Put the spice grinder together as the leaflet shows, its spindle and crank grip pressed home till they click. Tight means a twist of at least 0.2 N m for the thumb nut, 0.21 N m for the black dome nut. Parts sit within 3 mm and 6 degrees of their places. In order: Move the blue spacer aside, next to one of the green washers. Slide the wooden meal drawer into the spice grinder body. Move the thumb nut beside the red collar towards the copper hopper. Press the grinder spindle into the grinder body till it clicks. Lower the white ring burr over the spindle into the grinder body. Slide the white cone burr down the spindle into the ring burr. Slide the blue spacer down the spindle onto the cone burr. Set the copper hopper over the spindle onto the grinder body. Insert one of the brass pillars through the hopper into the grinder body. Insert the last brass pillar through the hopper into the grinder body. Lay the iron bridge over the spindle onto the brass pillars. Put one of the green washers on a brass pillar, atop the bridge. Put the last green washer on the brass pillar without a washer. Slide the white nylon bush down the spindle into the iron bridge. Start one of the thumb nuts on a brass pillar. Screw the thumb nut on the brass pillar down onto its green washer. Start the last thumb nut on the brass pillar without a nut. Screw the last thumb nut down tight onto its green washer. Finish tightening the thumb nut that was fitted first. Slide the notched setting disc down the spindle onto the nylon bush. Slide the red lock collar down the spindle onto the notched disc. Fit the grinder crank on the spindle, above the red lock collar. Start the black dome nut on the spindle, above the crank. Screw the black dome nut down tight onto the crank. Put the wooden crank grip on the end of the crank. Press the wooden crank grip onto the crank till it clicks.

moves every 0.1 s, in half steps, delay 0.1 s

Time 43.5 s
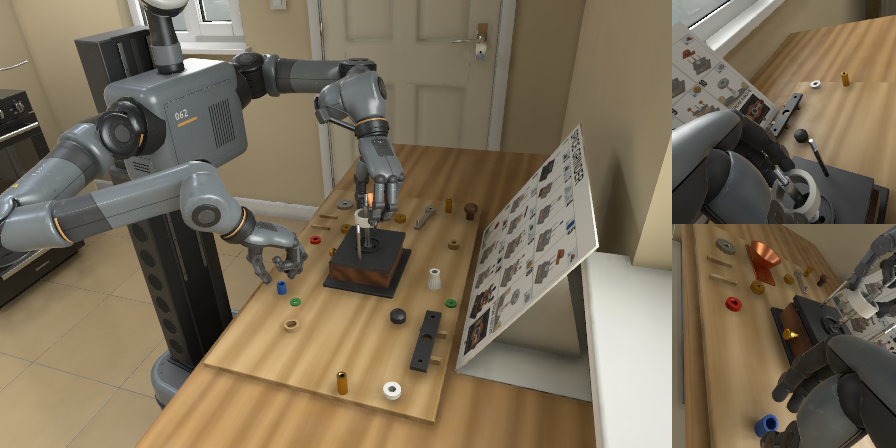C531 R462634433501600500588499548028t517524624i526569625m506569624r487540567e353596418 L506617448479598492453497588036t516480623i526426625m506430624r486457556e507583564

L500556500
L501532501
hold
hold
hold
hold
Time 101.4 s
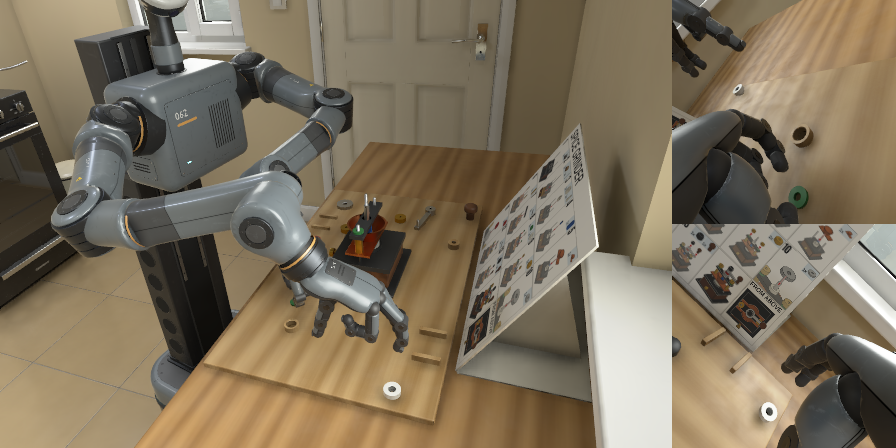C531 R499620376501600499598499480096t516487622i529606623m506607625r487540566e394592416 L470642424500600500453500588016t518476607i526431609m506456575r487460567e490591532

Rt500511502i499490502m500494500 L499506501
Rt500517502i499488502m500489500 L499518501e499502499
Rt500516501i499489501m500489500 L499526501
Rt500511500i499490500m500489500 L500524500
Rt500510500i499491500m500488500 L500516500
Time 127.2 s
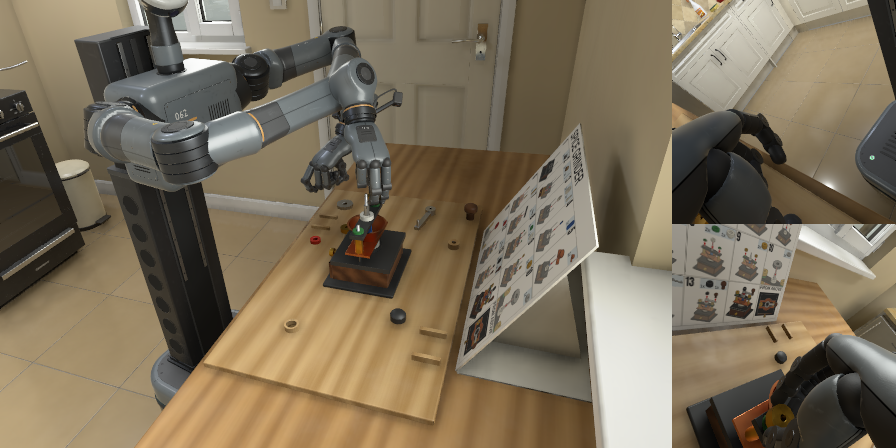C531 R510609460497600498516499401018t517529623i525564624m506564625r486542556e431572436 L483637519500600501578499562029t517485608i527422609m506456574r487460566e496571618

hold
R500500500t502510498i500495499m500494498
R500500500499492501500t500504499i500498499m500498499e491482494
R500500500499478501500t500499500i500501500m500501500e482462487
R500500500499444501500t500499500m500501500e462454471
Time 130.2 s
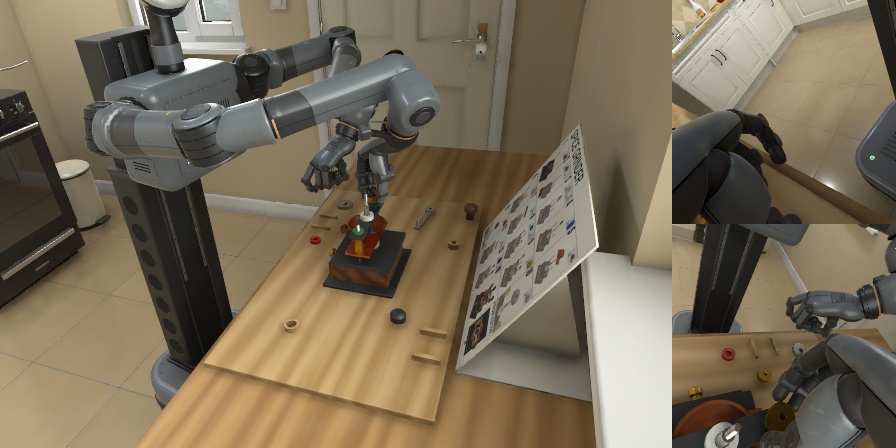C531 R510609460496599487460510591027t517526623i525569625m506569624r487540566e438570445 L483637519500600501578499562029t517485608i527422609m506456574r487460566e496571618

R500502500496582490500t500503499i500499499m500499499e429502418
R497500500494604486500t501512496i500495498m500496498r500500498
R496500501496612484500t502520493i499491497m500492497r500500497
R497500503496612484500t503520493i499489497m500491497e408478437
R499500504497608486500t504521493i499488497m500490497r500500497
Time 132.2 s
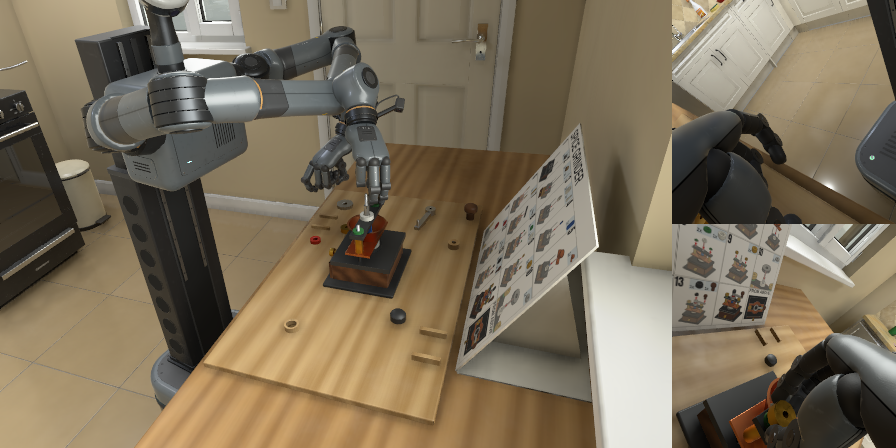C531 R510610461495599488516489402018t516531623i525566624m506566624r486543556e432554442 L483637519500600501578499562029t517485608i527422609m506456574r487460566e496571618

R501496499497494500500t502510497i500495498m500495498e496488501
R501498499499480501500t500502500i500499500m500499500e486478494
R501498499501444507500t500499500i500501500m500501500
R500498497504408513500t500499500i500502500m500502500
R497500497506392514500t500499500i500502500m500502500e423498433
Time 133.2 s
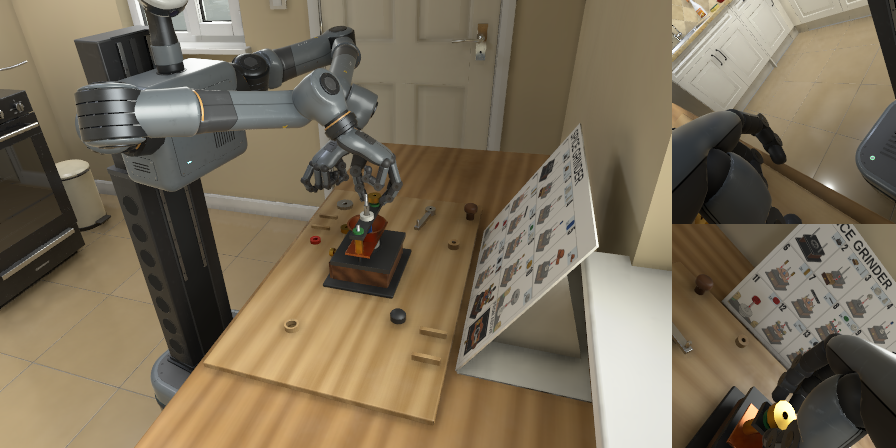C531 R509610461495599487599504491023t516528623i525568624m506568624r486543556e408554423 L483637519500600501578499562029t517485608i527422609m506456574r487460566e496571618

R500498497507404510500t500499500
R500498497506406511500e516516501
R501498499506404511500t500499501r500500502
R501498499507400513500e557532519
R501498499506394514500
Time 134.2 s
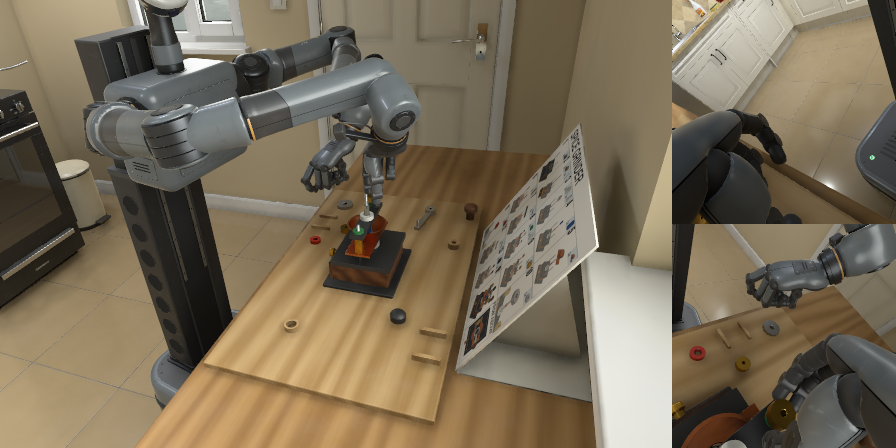C531 R510609460496599488474510596026t516526623i526569624m506569625r487542560e437567443 L483637519500600501578499562029t517485608i527422609m506456574r487460566e496571618

R497498500499482504500
Rt501499500r500499502
Ri500501500r500499504
Rr500499505
R501500501500500500500t500499500
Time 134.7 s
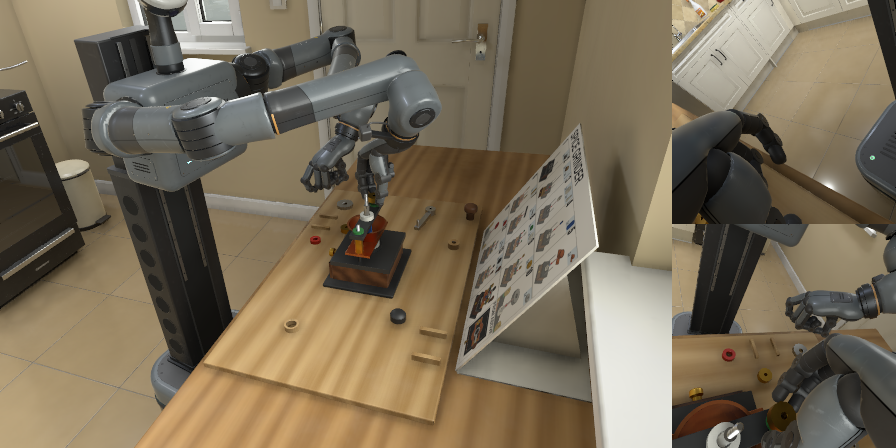C531 R510609459496599488460510591027t517525623i526569624m506569625r487541563e439567446 L483637519500600501578499562029t517485608i527422609m506456574r487460566e496571618

R503500503
Rr500500501
hold
Rr500500501
hold
Rm500499500
R500500500500506500500t500504500i500496500m500495500
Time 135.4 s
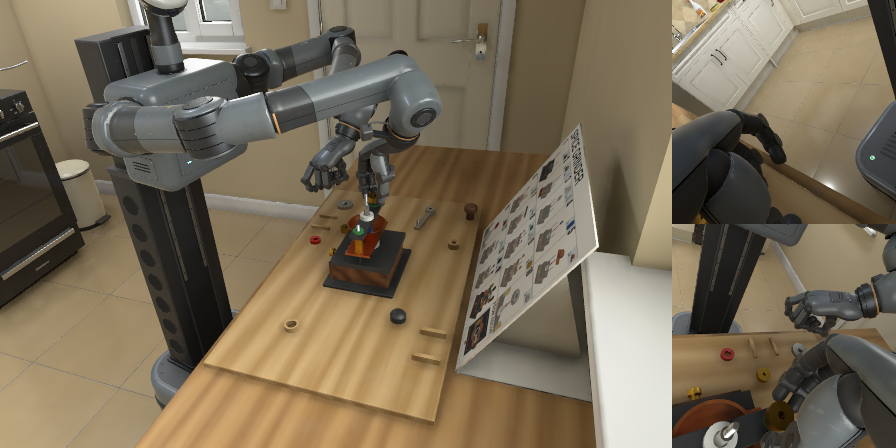C531 R510609460496599488459509591028t517525623i526569624m506569624r487540567e439567447 L483637519500600501578499562029t517485608i527422609m506456574r487460566e496571618

R499500499499514499500
R499502499497544494500t500504500i500496500e460490449
R499502499494582489500t500503499i500499499m500499499
R496500499494604486500t501511497i500494498m500495498r500500497
R496500499496612484500t503519494i499490497m500492496e403474421
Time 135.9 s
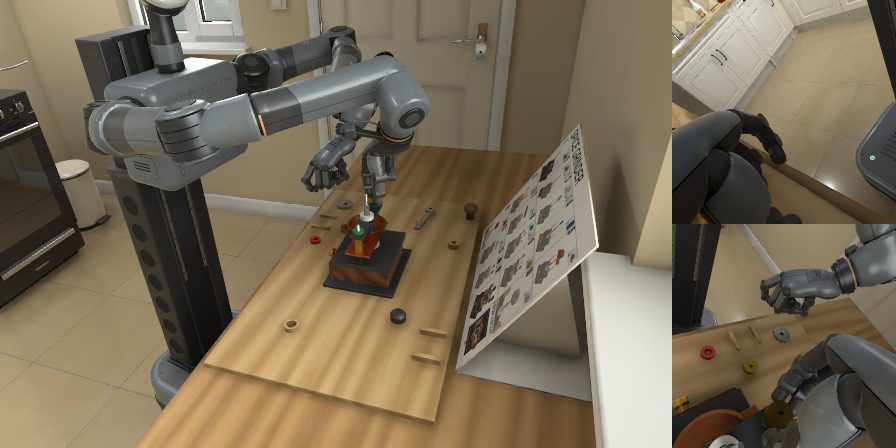C531 R510610460495599486502514599021t516528623i525567624m506565624r487540567e426565432 L483637519500600501578499562029t517485608i527422609m506456574r487460566e496571618

R496500501497610483500t503519494m500491496r500500497
R497500503496608484500i499489497r500500497e416450462
R499500504497602486500t503519494i499488497m500491497r500500497e436440485
R500500503497596486500t504518494i499489497r500500497
R500500503496590487500m500492497r500500497
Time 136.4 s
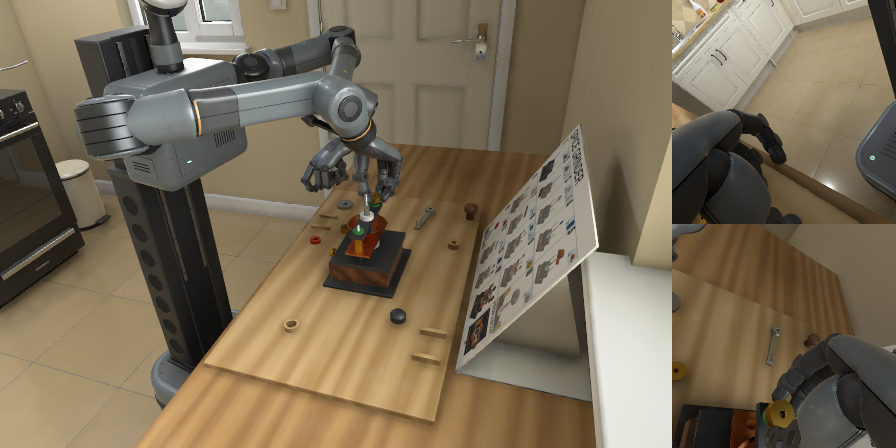C531 R510610460495599487580512559018t515530623i525566624m506564623r487540562e409555424 L483637519500600501578499562029t517485608i527422609m506456574r487460566e496571618

R501500504496590487500t504517495i499490498m500493498
R501500504494592486500t503515496i499491498m500494498r500501498e511462523
R501500504493598487500t503514496i499492498r500501498
R504500504493606487500t503512497i499493498m500495498
R507500504493612484500t503510497r500501499e568482556
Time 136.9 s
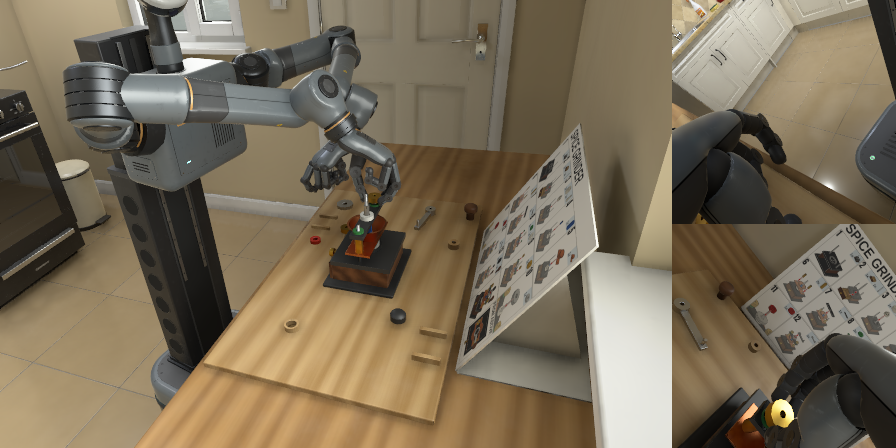C531 R509610460495599488597503477018t516530623i525566625m506564624r487541558e409545428 L483637519500600501578499562029t517485608i527422609m506456574r487460566e496571618

R507500501491612483500t504509498i499494499m500496498e577484567 L501500501
R506498500490612485500i500495499r500501499
R506496500491610486500i500496499e578506574
R504498501493580490500i500497499
R503498500496536496500
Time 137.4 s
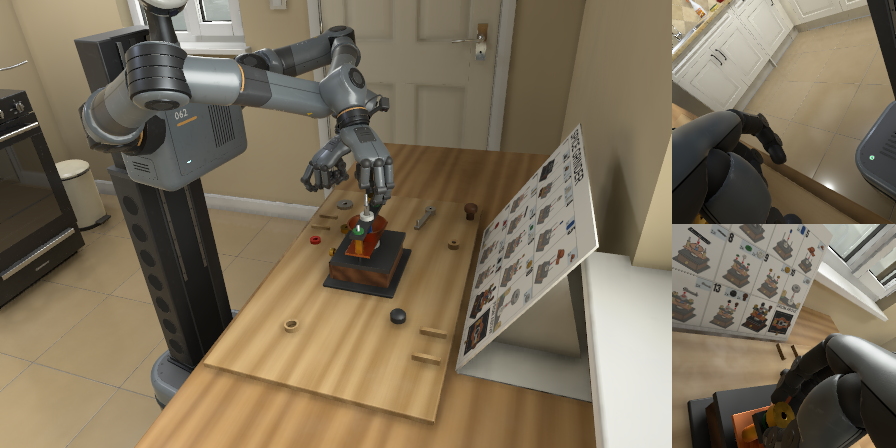C531 R510610461496599489531490405019t517529623i525565624m506564624r486543556e428543444 L483637520500600501578499562029t517485608i527422609m506456574r487460566e496571618

R503496500 L499500499
hold
Rt502509498
R503498500499494501500t501504499i500498499m500498499
R503498500499486501500t500499500i500501500m500501500
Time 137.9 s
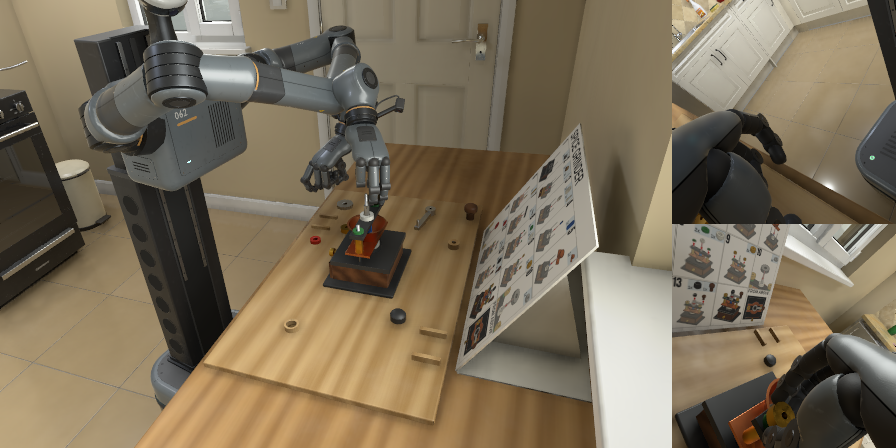C531 R510610461495599488516489402019t517529623i525565624m506565624r486543556e431544447 L483637519500600501578499562029t517485608i527422609m506456574r487460566e496571618

R503498500501456504500
R501498499504418510500t500498500i500502500m500502500e444488448
R497500500506394514500t500498500i500503500m500502500
R494500500506388514500
R496500499509388514500e423510438
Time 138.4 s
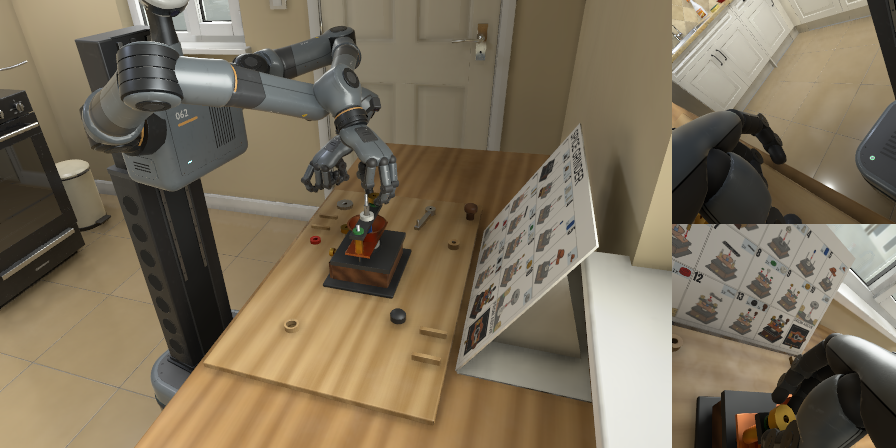C531 R510610461495599487572495431025t517526623i525568624m506568625r486543556e417544434 L483637520500600501578499562029t517485608i527422609m506456574r487460566e496571618

R496500499509388514500t500499500m500502500r500499504
R499500499507396513500r500498506
R500498497506404511500t500499500i500501500r500498508
R500498497506410511500
R500498497507410510500r500500504
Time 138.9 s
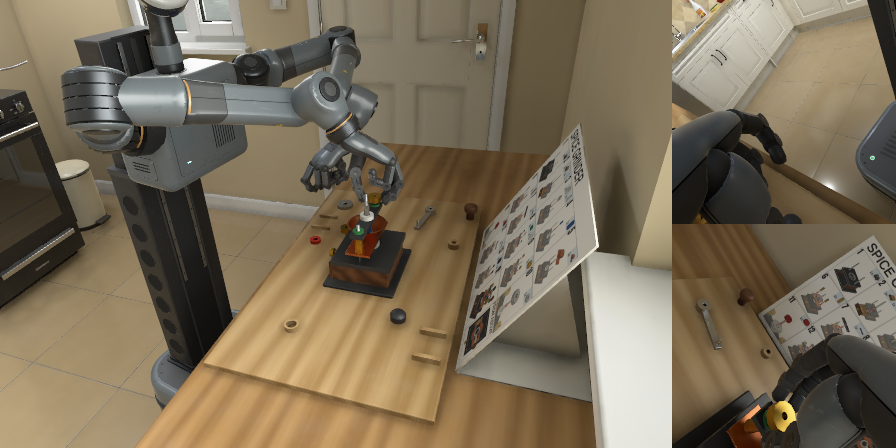C531 R509610461495599487598508519028t517525623i526569624m506570625r487540563e406549425 L483637519500600501578499562029t517485608i527422609m506456574r487460566e496571618

R501500499507410510500
R501500499507406513500
R500500500506400514500r500500501
R500500500506394514500
R501500501507390516500e594534559
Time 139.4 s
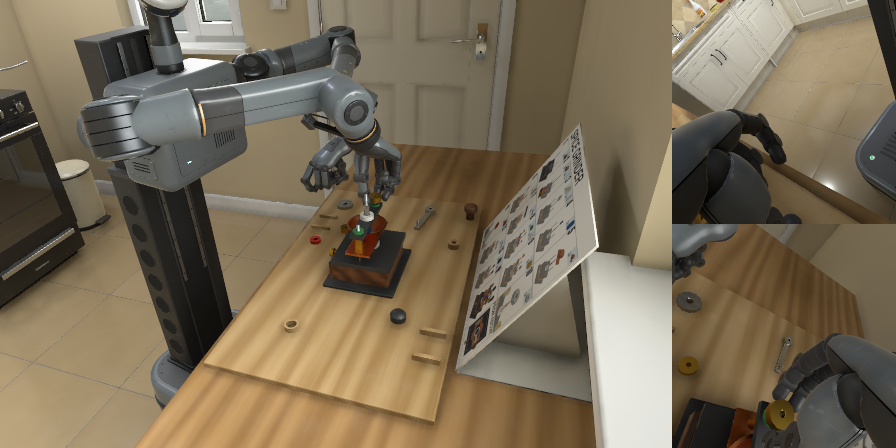C531 R510610460496599487546514587028t517525623i526570624m506570625r487540566e419561427 L483637519500600501578499562029t517485608i527422609m506456574r487460566e496571618

R501500501506388517500
R501498501506388517500
R500500503504416513500
R499500504501462507500
R497498500499490504500
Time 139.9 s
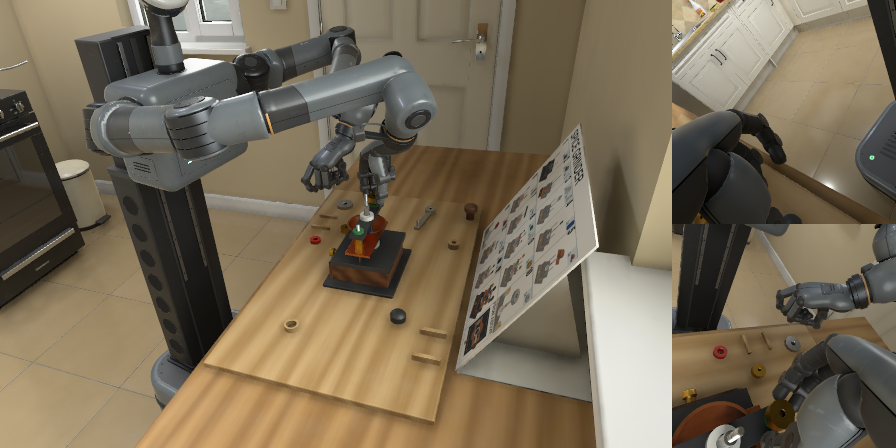C531 R510610460496599488461509591029t517525623i526570624m506570625r487540567e438566446 L484637520500600501578499562029t517485608i527422609m506456574r487460566e496571618

hold
hold
R500500500500502500500i500501501m500499500
R499500501499508499500t500504501i500496501m500495500
R497502500497522497500i500495500m500495500
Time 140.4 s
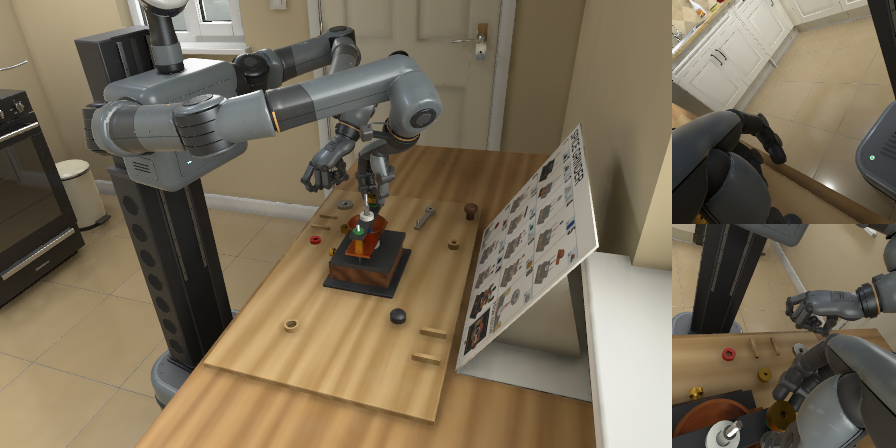C531 R510610460495599488460510591028t517525623i526570625m506569625r487540567e438566446 L483637520500600501578499562029t517485608i527422609m506456574r487460566e496571618

R497502500496556493500t500504500i499494499e452486441
R499500499496590487500t500504499i500497499m500498499r500500499
R496500499497608486500t501507498i500495499m500497498r500500497e403472413
R497500500496612484500t501508498m500496498
R499500501496610484500t501508497i500494498m500495498r500500497
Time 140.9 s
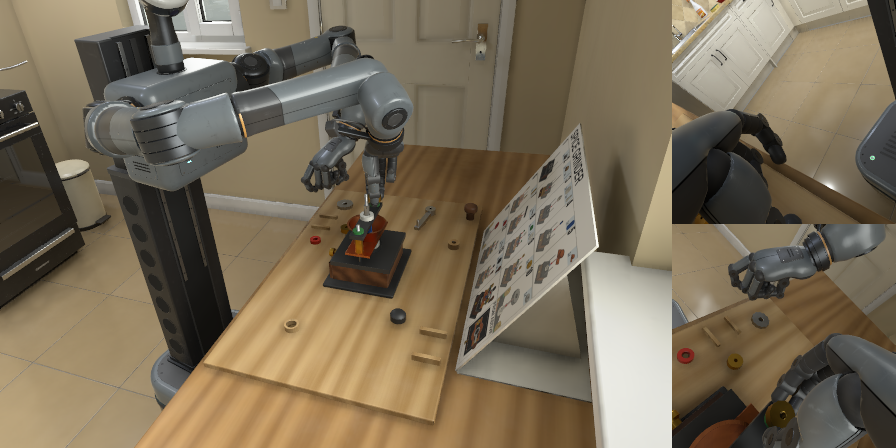C531 R510610460495599486528515595020t516529623i525567625m506566624r487540565e419560428 L483637519500600501578499562029t517485608i527422609m506456574r487460566e496571618

R499500501496608484500t502509497m500494498r500500497e422442474
R499500501497600486500m500495498r500500497
R501500501497592486500t502512497i499493499m500494498r500500497e463442506
R501500501496588487500t502515496i499491498m500493497r500500497
R501498501496588487500e497458520
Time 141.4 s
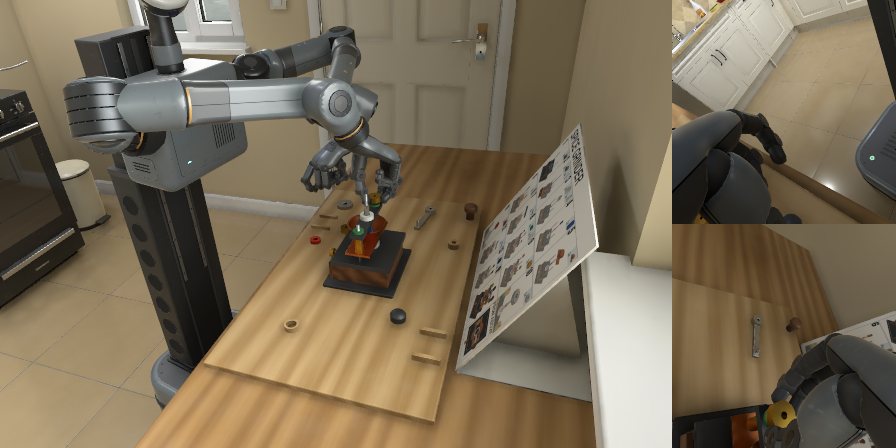C531 R509610460495599487594509533019t517529623i525566624m506564624r487541560e406546426 L483637519500600501578499562029t517485608i527422609m506456574r487460566e496571618

R501500501496588487500t502516495i499490497m500492497r500501498e513462527
R503500503493596487500t502514496i499491498m500493498r500501498
R504500501494606486500t502513497m500494498
R506500500493610484500t502512497i499492498r500501499e565482559
R506498500493612484500t502511497i499493498m500495498
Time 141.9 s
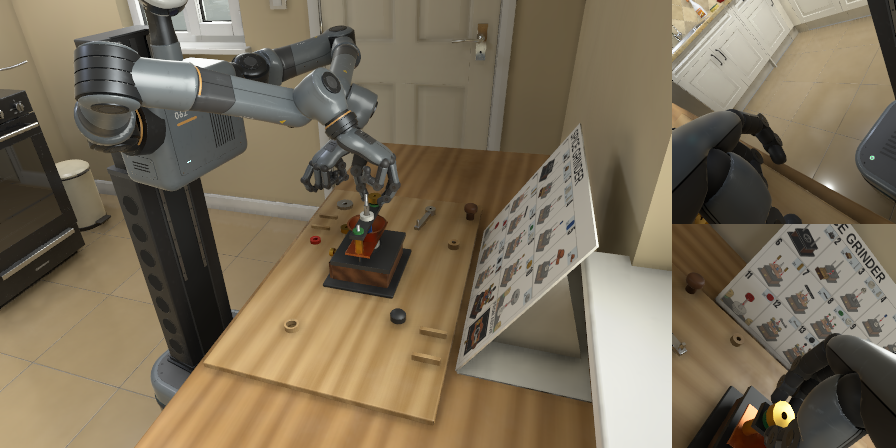C531 R510610461495599488585498447018t516529623i525565625m506564624r487542557e416539436 L483637519500600501578499562029t517485608i527422609m506456574r487460566e496571618

R506498500491612486500t502510498i500495499m500496499r500501499e578498577
R506498497493610487500t503509498i500496499m500497499
R504500499494574492500t503508498i500497499
R503502500497532497500t503507498i500498499
Rt503506499m500498499
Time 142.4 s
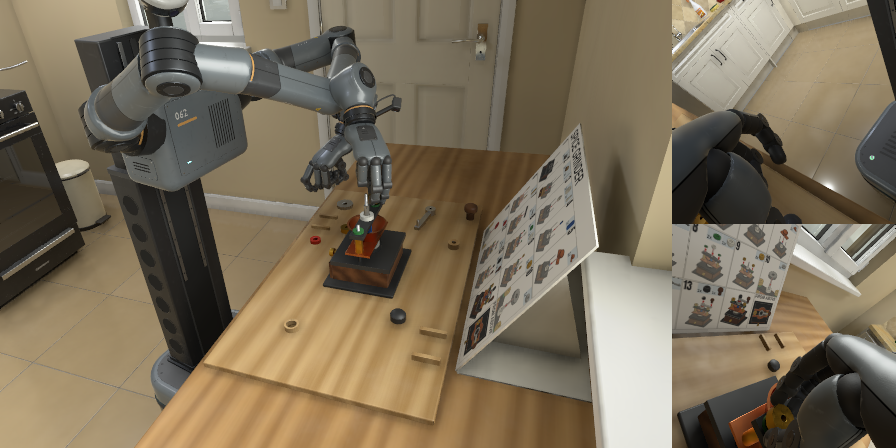C531 R511610461496599487517488402019t515528623i525564624m506565625r486543556e431540450 L483637520500600501578499562029t517485608i527422609m506456574r487460566e496571618

Rt503508499m500497499r500500501
hold
R501502501501494501500t501503500i500499500m500499500r500501500
R500502500503484503500t500499500i500501500m500501500r500500499
R501502499504450507500i500501500e469486469
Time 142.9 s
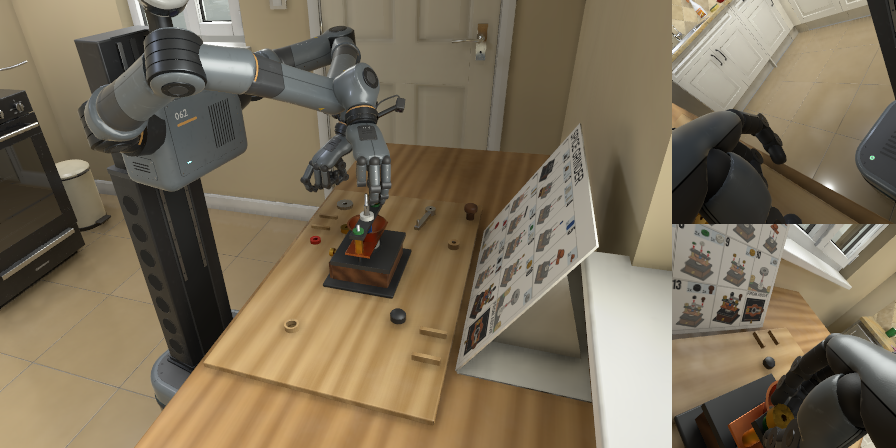C531 R510610461496599487518488402020t516528624i525564624m506565625r486543557e430540450 L483637520500600501578499562029t517485608i527422609m506456574r487460566e496571618

R500502500506414511500t500498500i500502500m500502500
R494502500507394516500t500498500i500503500m500502500
R493502499507388516500t500498499e422506428
R496500499509388514500m500502500
R496500501509388514500i500502500m500502500r500499504e435518447
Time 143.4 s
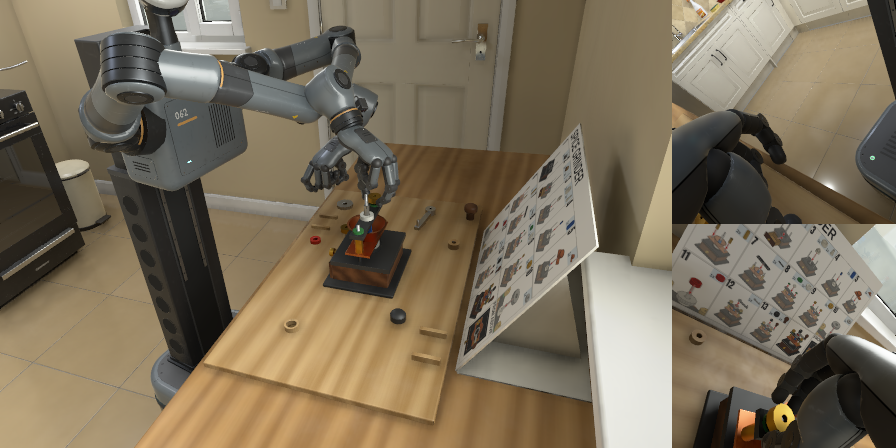C531 R510610461495599487586497448027t516524623i525567624m506568625r486543556e413540433 L483637519500600501578499562029t517485608i527422609m506456574r487460566e496571618

R497500500507396513500r500498506
R499498499506406511500r500498508
R500498497507412510500t501500500
R500500497507414510500t501500501r500500504
R500500497506414511500
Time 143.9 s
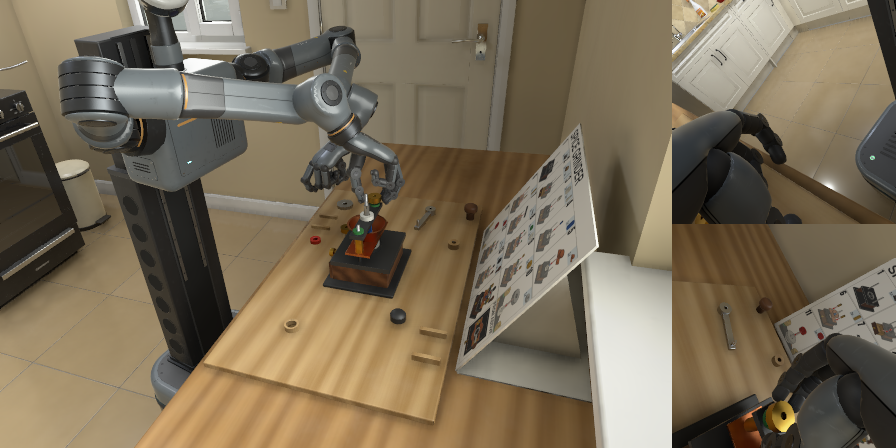C531 R509610460495599486593509535029t516524623i526569624m506569625r487540564e407547426 L483637519500600501578499562029t517485608i527422609m506456574r487460566e496571618

R500498500507410513500r500500502
R500498500509402514500
R503500500507394516500
R503500500507390516500e594544553
R501500501507388516500
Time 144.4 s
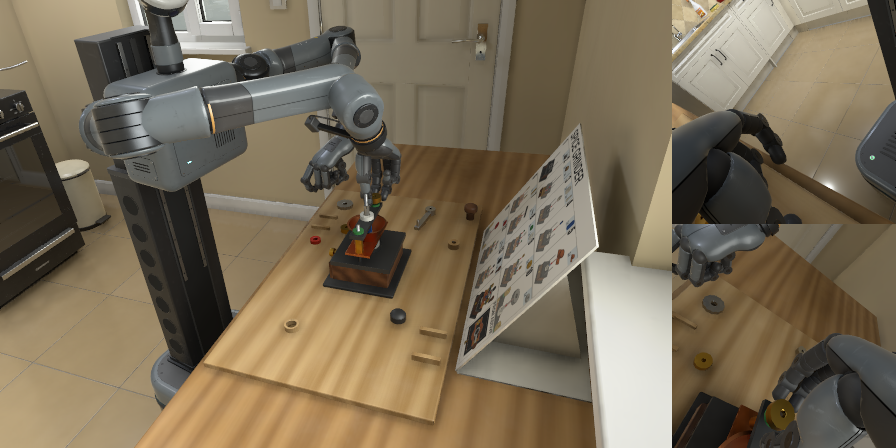C531 R510610459496599486529514595029t517524624i526570624m506570625r487540567e423561431 L483637519500600501578499562029t517485608i527422609m506456574r487460566e496571618

R501498501507388516500
R499500501506412514500
R497500503503456508500
hold
hold
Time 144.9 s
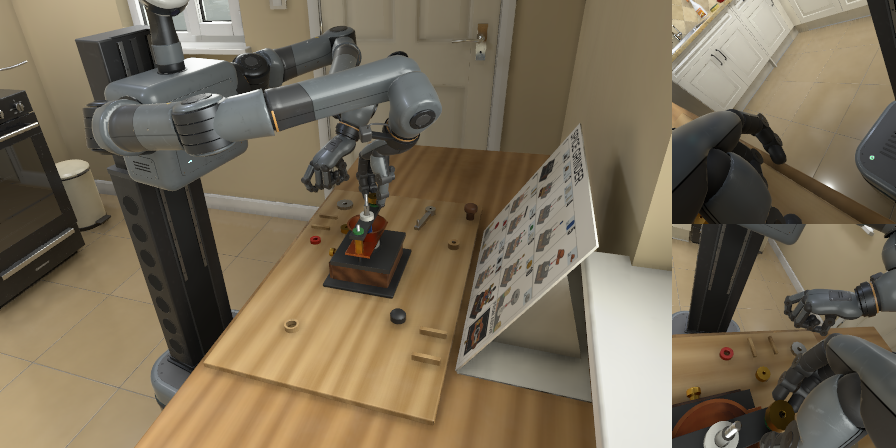C531 R510610460495599488459509591029t517524624i526569624m506570625r487540567e439565447 L484637520500600501578499562029t517485608i527422609m506456574r487460566e496571618

hold
R501500501
R503500503500502500500t500503500i500498500m500496499
R501500501499508499500t500506500i500496500m500494499e494492494
R499500499497522497500m500495500e483488477
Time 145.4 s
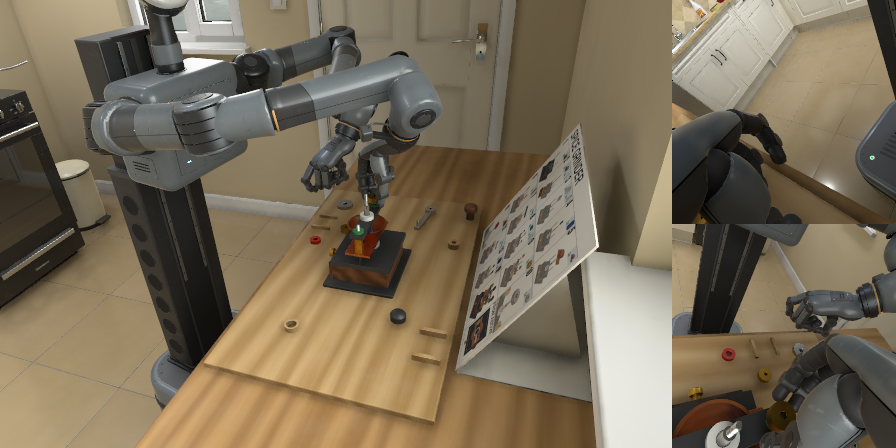C531 R510610460495599488460509591026t517525624i525568624m506568625r487540567e438565447 L483637520500600501578499562029t517485608i527422609m506456574r487460566e496571618

R499500499496556493500t500502499i500499500m500499500
R499500499496590487500t501508497i500497499m500497498r500500498
R496500499496608484500t502513496i500494498m500495497r500500497e402468412
R494500500496612484500t502515496i499492498m500494497
R494500503496610484500t503517495i499490497m500493497r500500497e409450453
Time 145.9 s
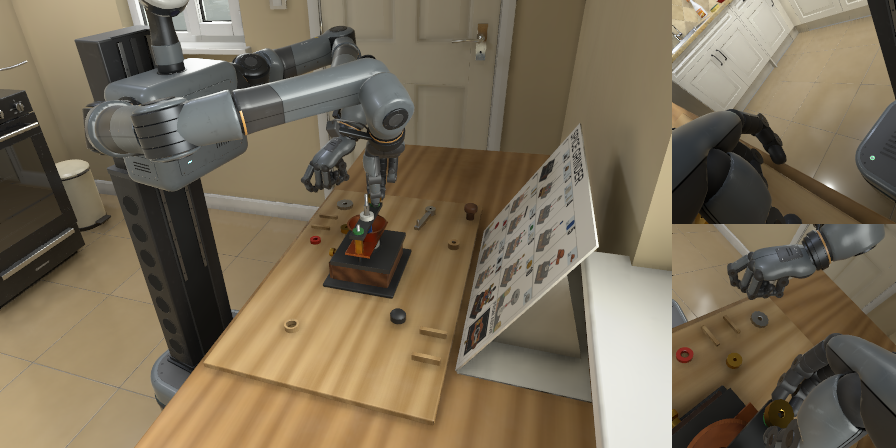C531 R510610460495599486529515595019t516530623i525568624m506564624r487540564e419558429 L483637519500600501578499562029t517485608i527422609m506456574r487460566e496571618

R496500504496608484500t503518494i499489497m500492497r500500497e423436478
R499500504497600486500t504519494i499488497m500492497r500500497
R499498504497590486500t504518494r500500497e463438512
R500498506496586487500t504517495m500493498
R500500506496586487500i499490497m500494498r500501497
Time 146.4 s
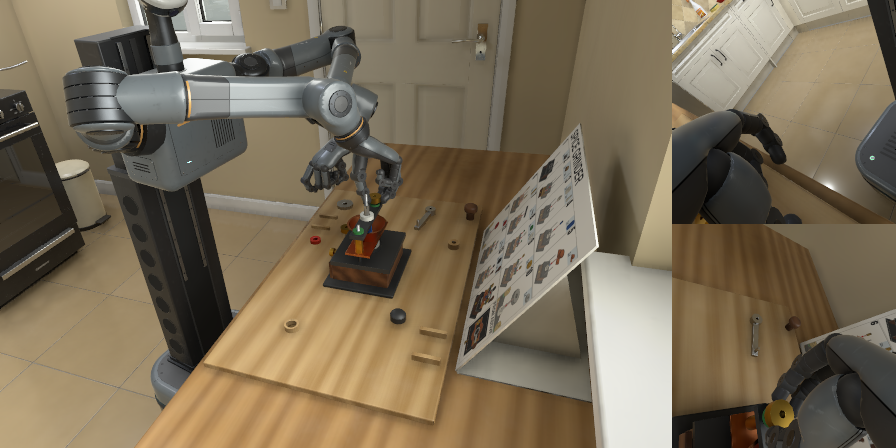C531 R510610460495599487594510533018t515531623i525567624m506563623r487540560e406542428 L483637519500600501578499562029t517485608i527422609m506456574r487460566e496571618

R500500506496586487500t504515496i499491498m500495499
R503500506494592486500t505513496i499492498m500496498
R504500507491602486500t505512497m500496498r500501499
R507500507493610484500t504511497i499493498
R509498506493612484500t504510497r500501499e575490569
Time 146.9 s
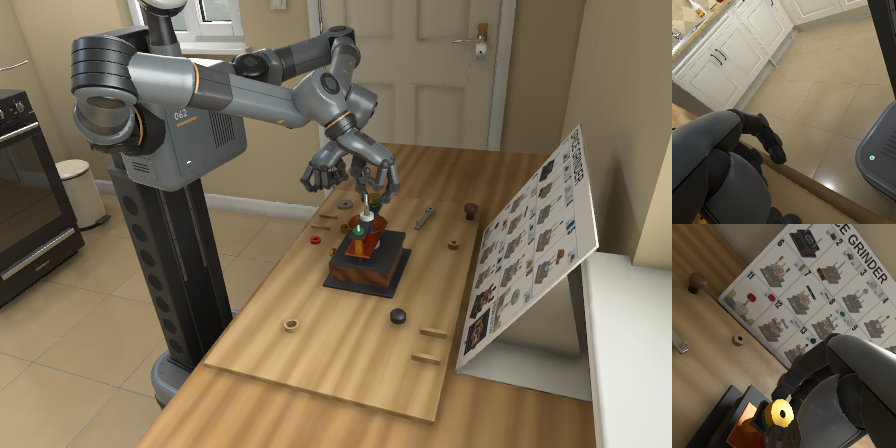C531 R509610461495599488586498449018t516530623i525567624m506563624r487542557e416537437 L483637519500600501578499562029t517485608i527422609m506456574r487460566e496571618

R509498503493612484500e580498579
R509496503491610486500t504512497e578510580
R509496503493580490500t505514496e557514559
R509498503494536494500t505516496i499493498m500495498
hold
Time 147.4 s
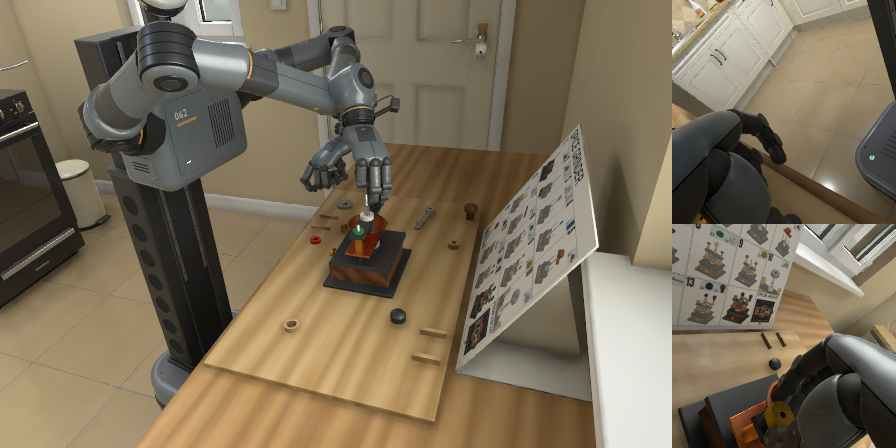C531 R510610461495599488516489402019t516530623i525566624m506564624r486543556e431539452 L483637520500600501578499562029t517485608i527422609m506456574r487460566e496571618

R501498499t504514496i499491498
Rt504513497i499492498
R503498500500494500500t501506499i500496499m500498499
R503498500500486503500t499500500i500500499m500501500
R503498500503456506500t500499500i500501500
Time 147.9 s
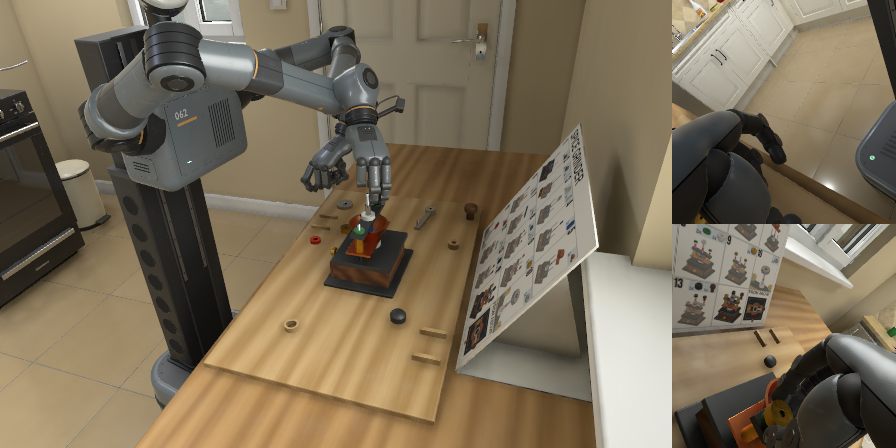C531 R510610461495599487518489402019t517530623i525567625m506564624r486543556e430538451 L483637520500600501578499562029t517485608i527422609m506456574r487460566e496571618

R503500500504418510500t500498500i500501500m500502500
R500502500506394514500t500498500i500502500m500502500e430492431
R497500500506388514500i500501500
R497498500507388513500e429510435
R500500500509390514500t500499500m500501500r500499502
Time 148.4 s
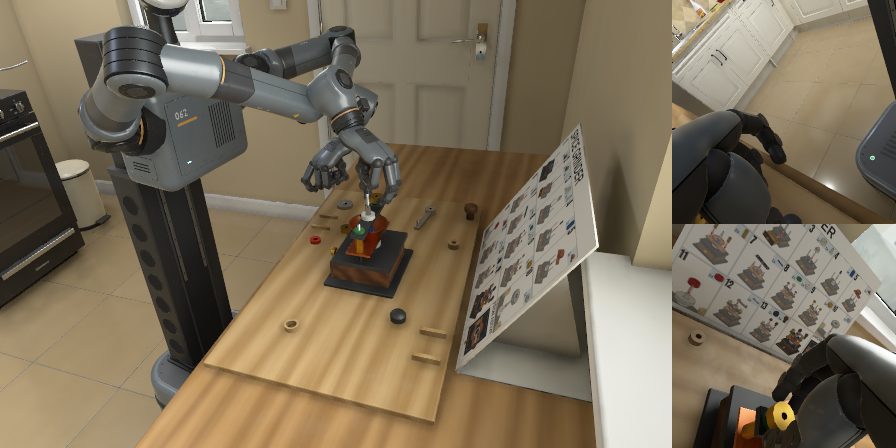C531 R511610461495599487585497447025t516527623i526569624m506567624r486543556e413538435 L483637519500600501578499562029t517485608i527422609m506456574r487460566e496571618

R500500500507396513500m500501500r500499504
R500500497507406510500m500501500
R500500497507412510500t501499500m500501500r500499505
R501498499506416511500t501498500m500501500r500499505
R501498499506416511500i500501500r500499505
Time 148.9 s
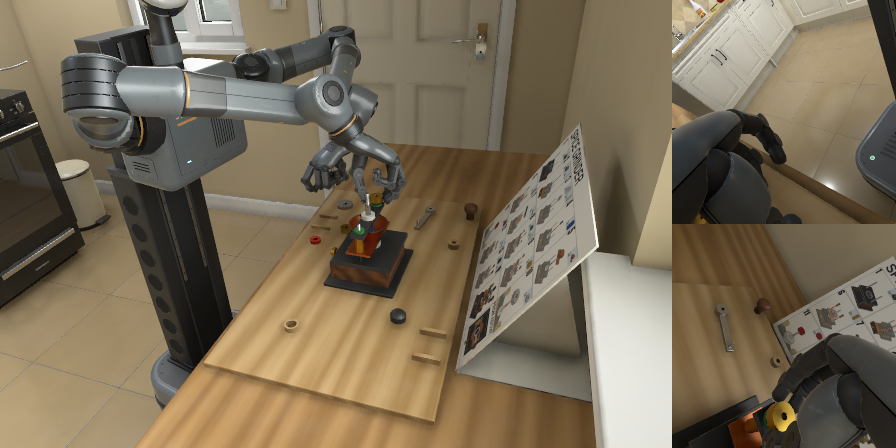C531 R510610461495599487596508526026t516526623i526569624m506569624r487541561e407544428 L483637519500600501578499562029t517485608i527422609m506456574r487460566e496571618

R501500499507410513500
R501500499506402514500r500500502
R500500500507394516500
R501500501507390516500e591546553
R501500501507388516500
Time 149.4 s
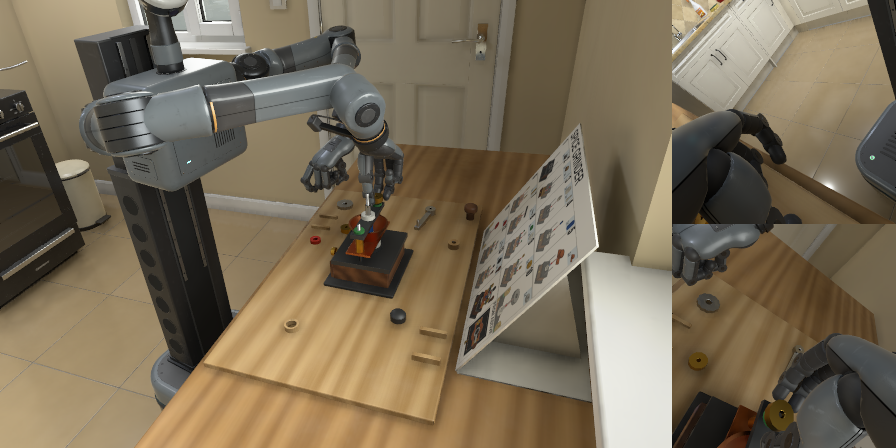C531 R511610460496599487531514594029t517524623i526570624m506569624r487540566e424560431 L483637519500600501578499562029t517485608i527422609m506456574r487460566e496571618

R501498501506388517500
R500500503504410516500
R499500504501452510500i500499500
R496500501
hold
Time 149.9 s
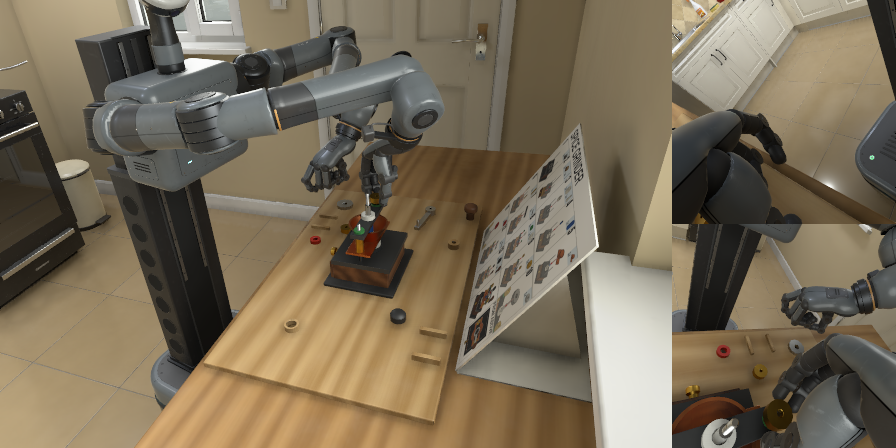C531 R512610460496599488460509591029t517524623i526570624m506569624r487540566e440565449 L484637520500600501578499562029t517485608i527422609m506456574r487460566e496571618

hold
hold
R501500501500508500500t500501500i500499500m500498500e493494493
R500500500500522497500t500503500i500496500m500496500e483488475
R499500499496558493500m500496500
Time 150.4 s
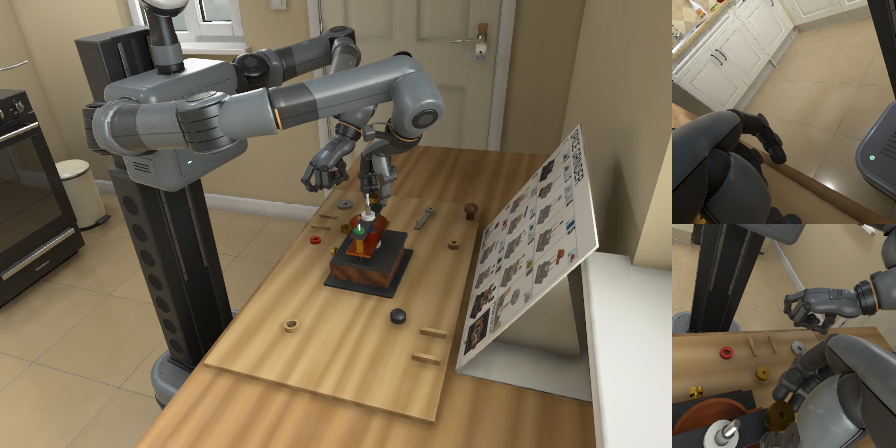C531 R511610460495599488463510593027t517525623i526569624m506568624r487540566e438564447 L483637520500600501578499562029t517485608i527422609m506456574r487460566e496571618

R496500499494592489500t500503500i500496500m500497500
R496500499494608486500t500503500i500501500e402468409
R497500500496610484500t501508499i500495499m500496499r500500499
R499500501496610484500t502517495i499490497m500491496r500500497e409448453
R500500503496608484500t502521493i499487496m500488495e423432478
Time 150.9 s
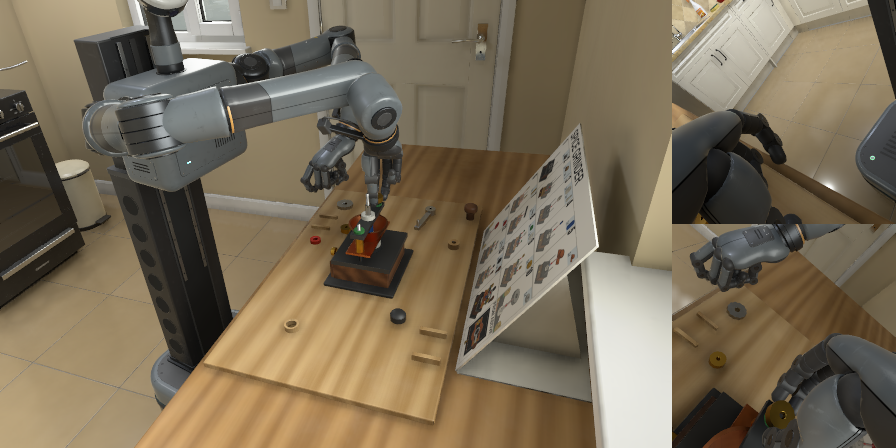C531 R511610460494599487548515587020t517529623i525567625m506565625r487540566e416555428 L483637519500600501578499562029t517485608i527422609m506456574r487460566e496571618

R499498501496598484500t502518494i499490497m500491496r500500497
R500498503496588487500i499489497m500491497r500500497e463436512
R500498503496584487500t502516495i499490498
R500498503494584489500t502515496i499491498m500492497r500500497
R503498503494584489500t502513496i499492498
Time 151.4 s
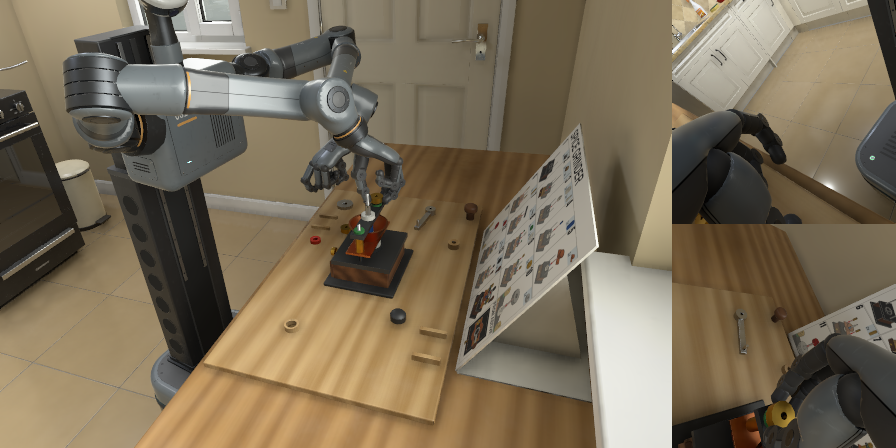C531 R510610461494599488598508519018t517530623i525565625m506564625r487541561e407540430 L483637519500600501578499562029t517485608i527422609m506456574r487460566e496571618

R503498503493592487500t502511497m500493497r500501497
R503498503491602486500t502510497i499493498
R504498501491610486500t502509498i500494498m500494498r500501498
R507498501490612485500r500501498e573490569
R506496500490612485500
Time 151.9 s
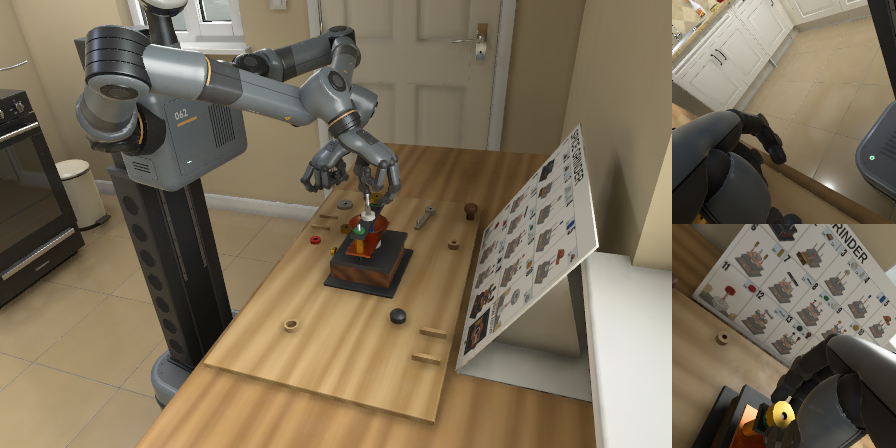C531 R511610461494599489575497433019t516529623i525565624m506564625r487542557e420535442 L483637519500600501578499562029t517485608i527422609m506456574r487460566e496571618

R506496500491610486500r500501499e577510581
R504498501493582490500i500496499
R504498501493538496500
R503498500497510500500
hold
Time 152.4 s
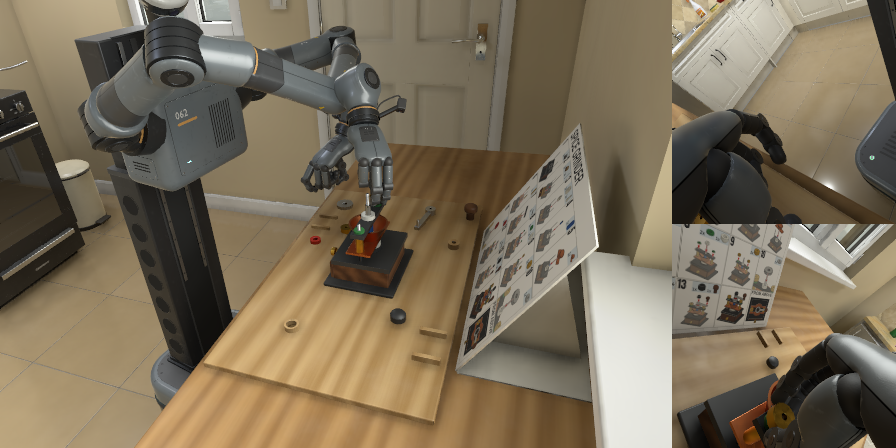C531 R511610461495599488516489402019t516528623i525564624m506564625r486543556e431537454 L483637520500600501578499562029t517485608i527422609m506456574r487460566e496571618

Rt503509498m500495497
R503498500499496501500t501504499i500498500m500498499
R501498501499488501500t499500500i500501500m500500501
R501498501501458504500t500499500m500501500
R501500501504420510500t500498500i500502500m500501500
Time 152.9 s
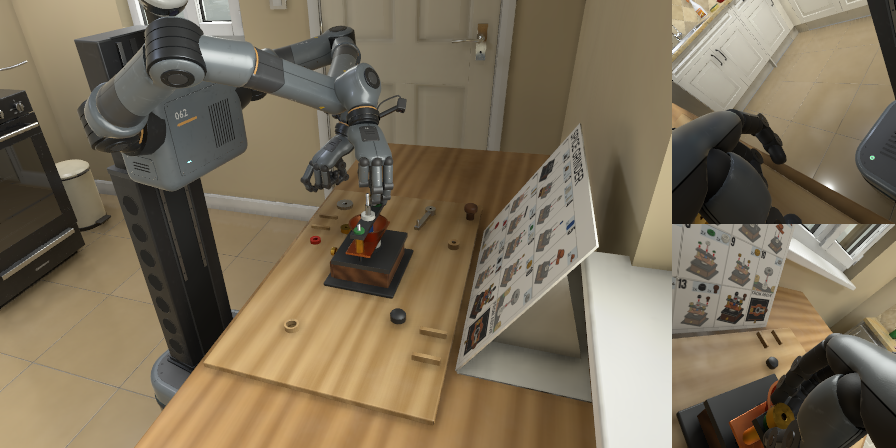C531 R511610461495599487523489403021t515528623i525565624m506566626r486543556e429536451 L483637520500600501578499562029t517485608i527422609m506456574r487460566e496571618

R497500500506396514500t500498500i500502500m500502499e432490430
R496500499506390514500t500498500i500502500
R496500499507388513500t500498500e427510431
R496500499509388514500t500499500i500501500m500502500r500500501
R499498499507396513500t501499500i500501500m500502500r500499505
